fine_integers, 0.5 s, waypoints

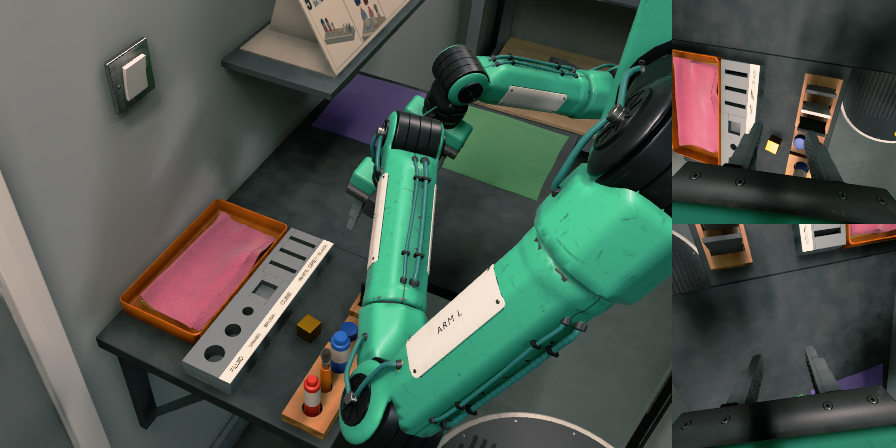R 436 -166 159, 25 0 -97, 97 0 25, 50. L 434 27 162, 26 -1 -97, -97 1 -26, 50. Base. Camera 115 768 947, 33 -64 -69, -88 -47 2
43628,-16562,15907,20869,20787,2651,4960,43366,2680,16180,-20713,20990,-2804,5037,0,0,0

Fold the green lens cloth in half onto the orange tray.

43722,-16739,15907,20876,20792,2662,4875,43460,2503,16180,-20707,20987,-2788,5037,-1820,-15580,-18
